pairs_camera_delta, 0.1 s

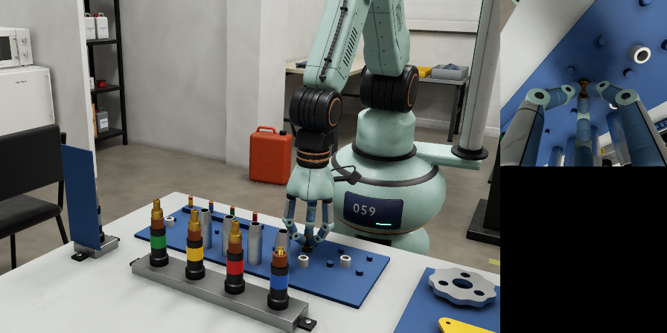R 111 136 955, -2 95 32, -24 31 -92, 7, tips 0 -12 146, 10 6 146, -9 5 146. Base. Camera 469, 2 -95 -32

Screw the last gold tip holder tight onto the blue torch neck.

position x=+0 y=-1 z=+0 grip=-7 thumb thumb_x=+0 thumb_y=+7 thumb_z=-4 index index_x=-9 index_y=-5 index_z=-4 middle middle_x=+9 middle_y=-5 middle_z=-5 | base forward=+0 left=+0 turn_left=+0.0
